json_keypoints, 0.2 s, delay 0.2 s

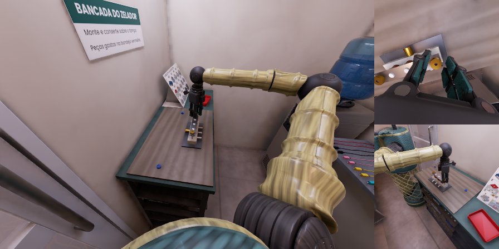R 638 -464 119, 1 0 -100, 20 -98 0, 37. Head -34 38. Camera 122 -50 545, 65 -44 -62, -56 -83 0
{"arm": {"points": [636.8, -464.9, 239.3, 632.1, -436.5, 119.3, 643.7, -492.4, 119.2]}, "head": [-0.595, 0.662]}

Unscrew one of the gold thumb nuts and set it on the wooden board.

{"arm": {"points": [637.0, -464.1, 238.9, 655.0, -440.7, 119.2, 620.6, -486.3, 118.7]}, "head": [-0.594, 0.662]}
